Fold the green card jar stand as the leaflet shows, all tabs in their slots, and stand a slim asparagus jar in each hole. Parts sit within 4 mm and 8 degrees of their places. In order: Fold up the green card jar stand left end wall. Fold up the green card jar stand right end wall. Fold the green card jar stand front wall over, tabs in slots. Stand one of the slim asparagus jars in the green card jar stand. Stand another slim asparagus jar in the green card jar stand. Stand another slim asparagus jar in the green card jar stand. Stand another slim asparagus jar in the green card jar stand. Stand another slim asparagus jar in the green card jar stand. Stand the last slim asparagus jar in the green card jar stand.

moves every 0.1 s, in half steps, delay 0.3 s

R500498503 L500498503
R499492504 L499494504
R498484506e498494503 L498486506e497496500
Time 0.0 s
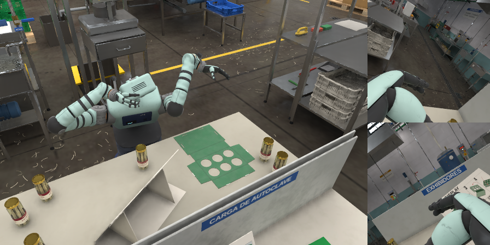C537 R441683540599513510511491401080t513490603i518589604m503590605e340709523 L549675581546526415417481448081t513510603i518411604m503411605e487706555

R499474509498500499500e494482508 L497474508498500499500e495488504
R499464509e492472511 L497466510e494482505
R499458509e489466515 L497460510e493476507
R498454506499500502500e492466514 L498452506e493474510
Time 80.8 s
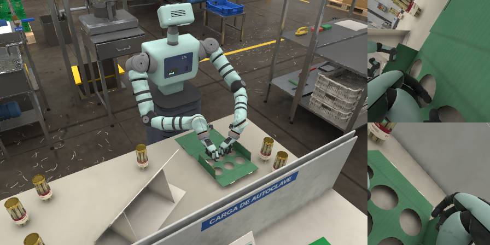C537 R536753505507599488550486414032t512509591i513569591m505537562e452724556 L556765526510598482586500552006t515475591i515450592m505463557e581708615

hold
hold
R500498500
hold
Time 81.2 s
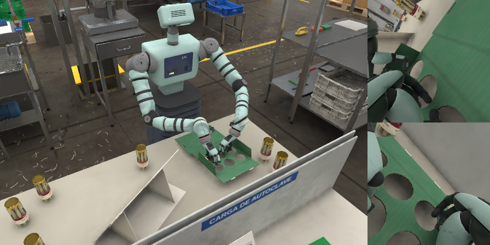C537 R537756505504600494553493415032t512509591i513569591m505537562e454722555 L556761526509598481586502552006t515475591i515450592m505463557e582707615

hold
hold
hold
R497496503 L497496503
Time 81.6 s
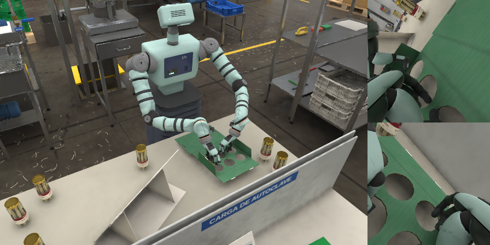C537 R537756505504600494553493415032t512509591i513569591m505537562e454722555 L556761526509598481586502552006t515475591i515450592m505463557e582707615

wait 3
R500516500496498498500t501505499i501495500
R502532496493498497500
R500532496i501495500
R501526498t501505500i501495500
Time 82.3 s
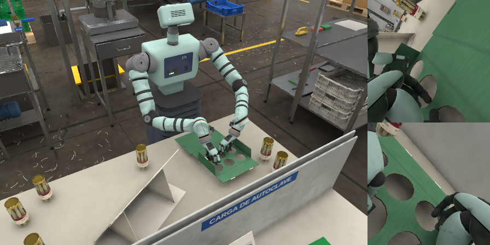C537 R537756505504600494553493415032t512509591i513569591m505537562e454722555 L556761526509598481586502552006t515475591i515450592m505463557e582707615

R500514500i500495500
Ri500495500
Ri500495500
Rt500501500i501495500
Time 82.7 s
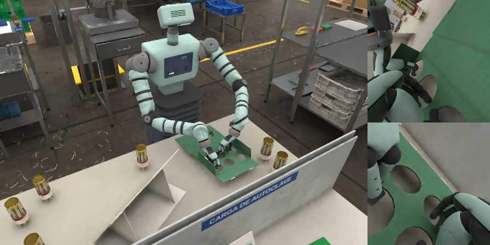C537 R538763504505599491553490416024t513514590i514564592m505537562e454723556 L556761526509598481586502552006t515475591i515450592m505463557e582707615

Rt500502500i500495500
Rt501504500i501495500
Rt501504500i501495500
Rt501504500i501495500
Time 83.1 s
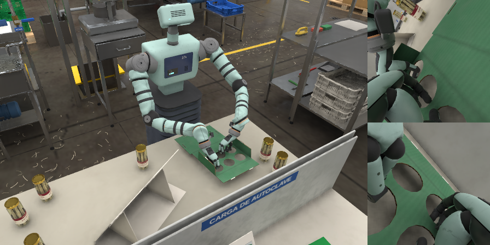C537 R538764503506599491553489416018t514517591i514558592m505537562e454723556 L556761526509598481586502552006t515475591i515450592m505463557e582707615

Rt500504500i500495500
Rt500504500i500495500
Rt500504500i500495500
Rt500504500i501495500
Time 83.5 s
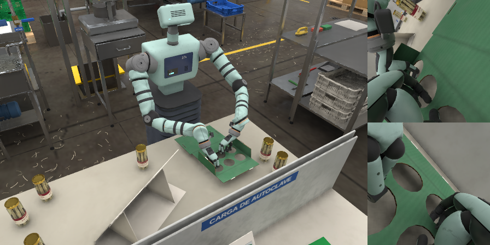C537 R538764503506599491553489416011t514521591i515552592m505537562e454723556 L556761526509598481586502552006t515475591i515450592m505463557e582707615

Rt500504500i501495500
Rt500504500i501495500
Rt500504500
R499502502t500504499i500498499 L499500502t500498499i500502499
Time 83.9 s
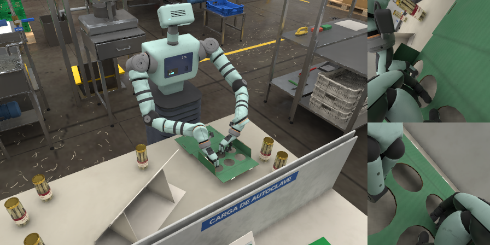C537 R538764503506599491553489416004t515525591i515547592m505537562e454723556 L556761526509598481586502552006t515475591i515450592m505463557e582707615

R499510502504500502500t500505499 L499508502501500498500t500499500i500501500
R499514502505500502500t500505499 L498512504502500496500t500501500i500499500
R499514502505500502500t500505500 L499514502t500502500i500498500
R499510502505500502500t500505500 L499510502501500498500t500503500i500497500
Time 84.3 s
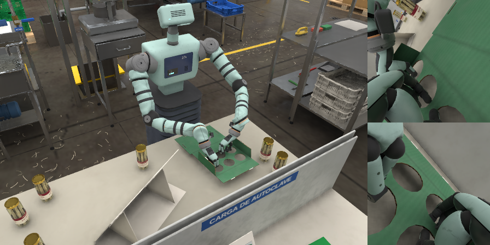C537 R538764503505599491553489416000t515530591i516542592m505537562e454723556 L556761526509598481586502552006t515475591i515450592m505463557e582707615

R499502502t500501499i500498499 Lt499506501i499492500m500500502
Rt501504497i501495497m500500499 L497488503t499505500i499491500m500500504
Rt501507495i501493495m500500497 L496472505496500498500m500500504
Rt502508495i502492495 L491472511490498493500m500500503
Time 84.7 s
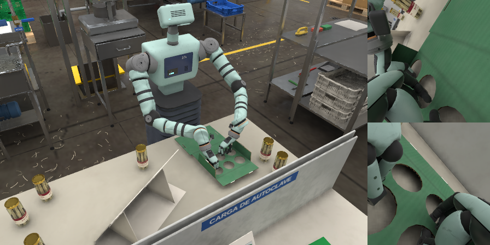C537 R538768504503600495553494416000t514533591i516543592m505537562e455722556 L556765526511598483586500552008t515477591i515449592m505463557e581708615

Rm500500497 L478486521480498487500t500500499m500500502
Ri499494496m500500497 L468496527472498483500
L465500528468498483500m500500501
Rm500500498 L465502530468500483500
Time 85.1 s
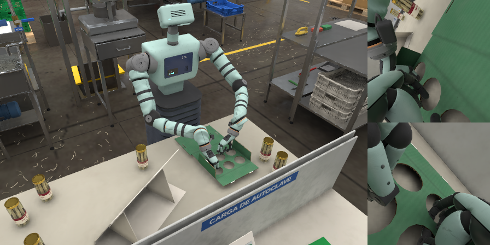C537 R538768504503600496553495416000t514534590i518541591m505537560e455722556 L555761527513597479585499552017t514481591i514440592m505463561e583707617

Rt501508496m500500498 L465502530469500482500
Rm500500498 L469506525471498482500
Rm500500498 L473512521475498487500
Rm500500498 L482518516483500490500
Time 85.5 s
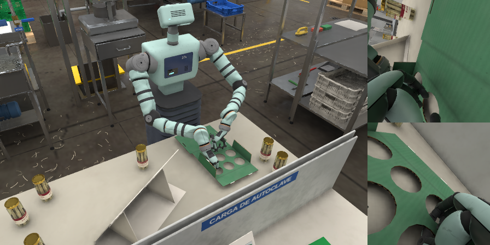C537 R538768504503600496553495416000t515533590i517541591m505537557e455722556 L548761532526587459585500553017t514481590i514440592m505464562e585714628

Rm500500498 L492526507
L497528503
L499522502
L501516503
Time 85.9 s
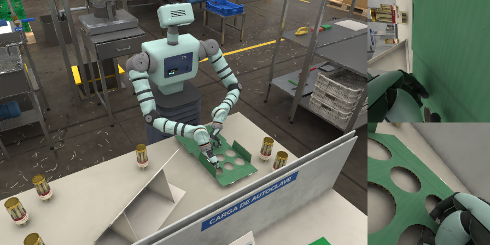C537 R538768504503600496553495416000t514534590i517541591m505537554e455722555 L543764536536575444584500554017t514481590i514440592m505463562e579724637

hold
Lt501500501i500500501
hold
hold
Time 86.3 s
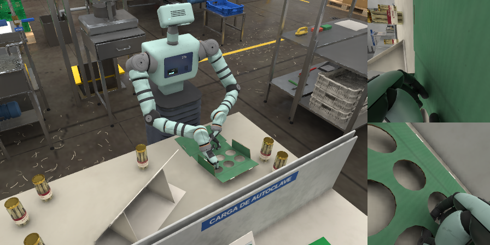C537 R538768504503600496553495416000t514534590i517541591m505537553e455722556 L543767536536574443584501554017t513481590i514440591m505463562e578725638

R497480507493500497500m500501499 Lt501501502
R492466512488500492500t501502499i500499499m500501498 L499512502
R492462514484500491500t501501499m500500501
R491464516483500490500i500499499m500499503e470514508 Lt502501502
R489466519479500488500t501506496i501496497m500499504 Li500500502
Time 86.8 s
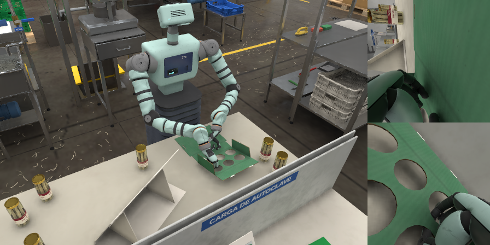C537 R537766505505600492553490416000t514534591i517541591m505538552e454723556 L543767536536574443584501554016t513481590i514440591m505463562e578725638

R488468521478500486500t502511493i502492494
R488472521474500484500t502512491i501491493m500500501 Lt503501502
R488474521472500483500t503513491i501490493m500500499
R488478521472500483500
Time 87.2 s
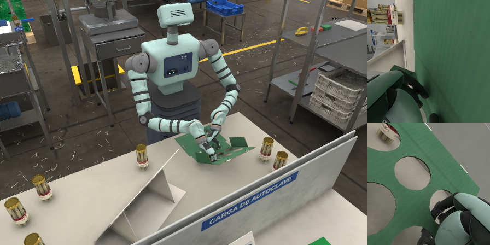C537 R535759507514596478552474419000t514532592i518541591m505537554e447727559 L542767536536574443584501554016t513481590i514441591m505463562e577725637

R488480523472500483500 L504512502i500499502
R487484525472500483500t503514491e468516527 Lt504501502
R486486527472500483500e470514528
R484488526472500483500e473514532
